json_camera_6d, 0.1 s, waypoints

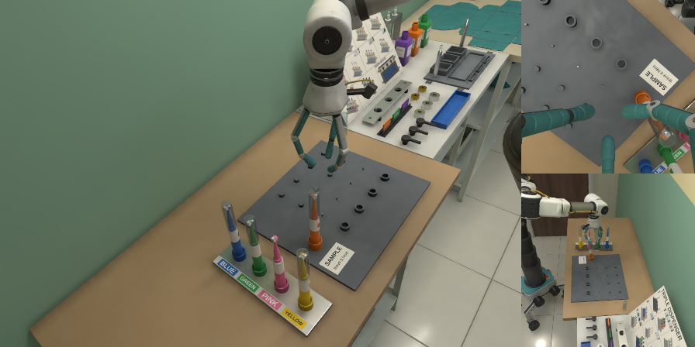R 137 -27 822, 10 71 69, -50 64 -59, 33, tips 0 -23 200, 20 12 199, -20 11 199. Base. Camera 1610, -11 -73 -67
{"arm": {"position": [0.137, -0.027, 0.822], "rotation": [0.861, 0.291, -0.418, -0.500, 0.638, -0.586], "gripper": 0.033, "thumb": [0.000, -0.023, 0.200], "index": [0.020, 0.012, 0.199], "middle": [-0.020, 0.011, 0.199]}, "base": [0.000, 0.000, 0.000]}

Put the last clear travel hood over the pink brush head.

{"arm": {"position": [0.178, -0.093, 0.932], "rotation": [0.618, 0.526, -0.584, -0.780, 0.502, -0.374], "gripper": 0.033, "thumb": [0.000, -0.023, 0.200], "index": [0.019, 0.012, 0.199], "middle": [-0.020, 0.011, 0.199]}, "base": [0.000, -0.001, 0.000]}
